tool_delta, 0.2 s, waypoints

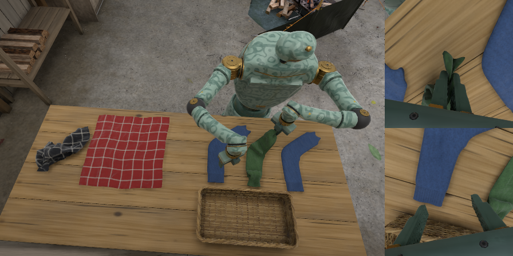R 181 990 355, -1 100 0, 90 1 44, 70. L 455 1020 529, 0 100 -1, 60 -1 -80, 7. Base. Camera 1900, 1 88 48, 100 -1 0

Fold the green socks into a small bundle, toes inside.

R500500500 L521502526500500509499
